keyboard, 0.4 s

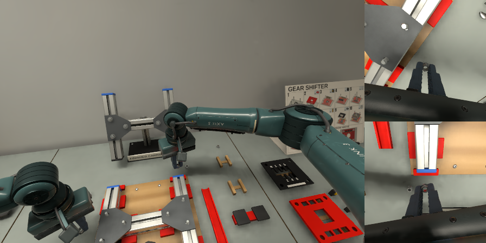R -17 454 366, -1 100 1, -92 0 -40, 12. L -274 477 170, 0 100 -1, -83 0 -56, 12. Base. Camera 1382, 0 59 81, 100 0 0

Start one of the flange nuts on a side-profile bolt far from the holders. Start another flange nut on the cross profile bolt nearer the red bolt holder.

R> a5 r8 s96 q34 x12 L> d46 r32 w27 q36 x12
